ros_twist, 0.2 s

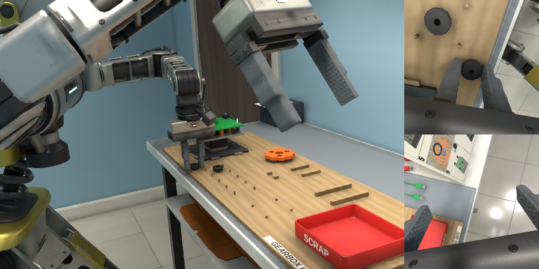R 470 -514 289, 37 -41 -83, -74 -67 0, 110. L 363 87 26, 0 0 -100, -96 -28 0, 26. Base. Camera 328 -906 378, 6 96 -27, 99 -8 -8

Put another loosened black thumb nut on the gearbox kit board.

right_twist: {linear: {x: 0.000, y: 0.000, z: 0.000}, angular: {x: 0.00, y: 0.00, z: 0.00}}
right_gripper: {position: 0.110}
left_twist: {linear: {x: 0.000, y: 0.000, z: 0.000}, angular: {x: 0.00, y: 0.00, z: 0.02}}
left_gripper: {position: 0.038}
cmd_vel: {linear: {x: 0.000, y: 0.000}, angular: {z: 0.00}}
